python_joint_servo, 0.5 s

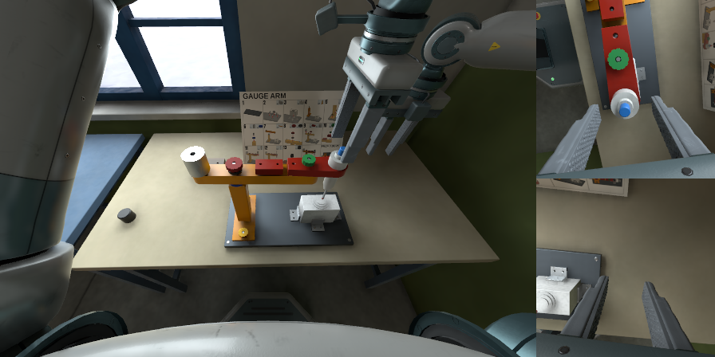R joints 127 55 -120 114 -71 83 54, 531 -330 219, 0 0 -100, -3 -100 0, 46. L joints 124 -4 -91 93 123 -86 6, 426 -159 327, 0 1 -100, 100 1 0, 68. Torso joints 654. Base. Head 0 50. Camera 132 -3 566, 64 0 -77, 0 -100 0
right.servo_j([2.214, 0.957, -2.097, 1.983, -1.239, 1.449, 0.938])
right.gripper.move(0.046)
left.servo_j([2.162, -0.063, -1.589, 1.630, 2.152, -1.497, 0.101])
left.gripper.move(0.068)
torso.move(0.654)
base.move(0.000, 0.000, 0.000)
head.move(0.001, 0.871)

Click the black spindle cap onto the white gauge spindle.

right.servo_j([2.213, 0.957, -2.098, 1.984, -1.240, 1.448, 0.938])
left.servo_j([2.103, 0.198, -1.647, 1.779, 2.080, -1.509, -0.019])
head.move(0.000, 0.871)
